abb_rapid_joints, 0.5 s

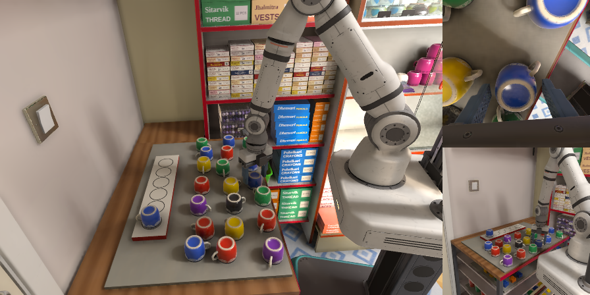R joints 6 32 135 0 13 44, 422 -39 852, 0 0 -100, -76 -64 0, 68. Torso joints 539. Base. Camera 366 706 1441, 20 -83 -53, -98 -21 -4
MoveAbsJ [6.1,32.1,135.0,0.0,12.9,43.8], vmax, fine, tool0;
g_MoveTo 67.9;
Set_torso [538.8];
Set_base [0.0,0.0,0.0];

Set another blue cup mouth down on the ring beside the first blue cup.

MoveAbsJ [6.1,32.1,135.0,-0.1,12.9,43.8], vmax, fine, tool0;
g_MoveTo 43.9;
Set_base [0.2,0.0,0.0];
